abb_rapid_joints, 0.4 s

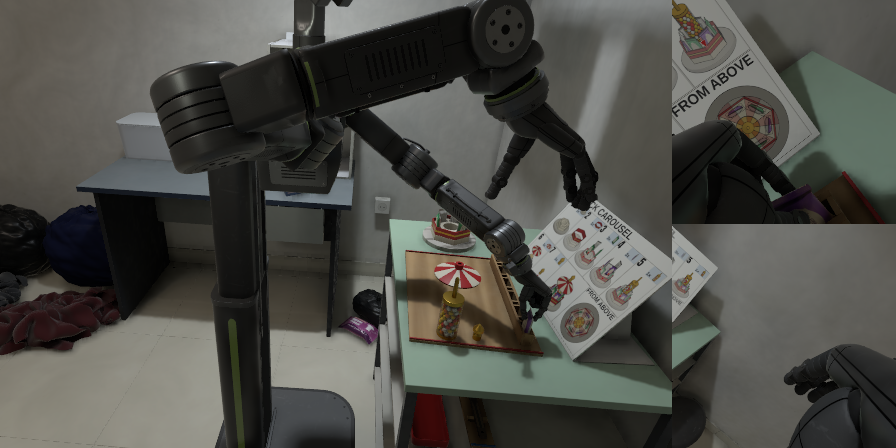R joints 53 114 -28 119 -74 70 -163, 370 -433 521, 0 0 -100, 100 0 0, 81, tips 13 -10 103, 18 89 104, 3 90 105, -11 90 102, -24 88 86. L joints 53 -3 -76 47 29 -46 62, 598 -90 76, -7 -20 -98, -100 8 5, 4, tips 13 -27 105, 13 -50 106, 6 -37 60, -9 -34 53, -18 -33 49. Torso joints 861. Base. Camera 139 -934 720, -1 89 -45, 100 4 5
T_ROB_R: MoveAbsJ [52.6,113.7,-28.1,118.8,-74.3,70.0,-163.0], vmax, fine, tool0;
T_ROB_R: g_MoveTo 80.6;
T_ROB_R: Set_thumb [12.5,-10.4,103.3];
T_ROB_R: Set_index [17.7,89.0,104.3];
T_ROB_R: Set_middle [3.3,89.6,105.3];
T_ROB_R: Set_ring [-10.5,89.9,102.2];
T_ROB_R: Set_little [-23.7,87.8,85.8];
T_ROB_L: MoveAbsJ [52.9,-2.9,-76.4,47.0,29.1,-45.7,62.2], vmax, fine, tool0;
T_ROB_L: g_MoveTo 3.7;
T_ROB_L: Set_thumb [12.8,-27.2,104.7];
T_ROB_L: Set_index [13.4,-49.8,105.8];
T_ROB_L: Set_middle [5.7,-37.1,60.1];
T_ROB_L: Set_ring [-8.7,-34.3,53.4];
T_ROB_L: Set_little [-17.6,-32.9,48.7];
Set_torso [861.2];
Set_base [0.0,0.0,0.0];

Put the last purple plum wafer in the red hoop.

T_ROB_R: MoveAbsJ [52.6,113.8,-28.1,118.9,-74.3,69.9,-163.0], vmax, fine, tool0;
T_ROB_L: MoveAbsJ [55.9,1.5,-78.6,57.0,30.9,-51.9,66.7], vmax, fine, tool0;
T_ROB_L: g_MoveTo 0.0;
T_ROB_L: Set_thumb [12.9,-30.6,104.8];
T_ROB_L: Set_index [13.8,-47.3,105.2];
T_ROB_L: Set_middle [5.7,-37.1,59.9];
T_ROB_L: Set_ring [-8.9,-34.5,53.1];
T_ROB_L: Set_little [-17.8,-32.9,49.5];
Set_base [0.1,-0.1,0.0];
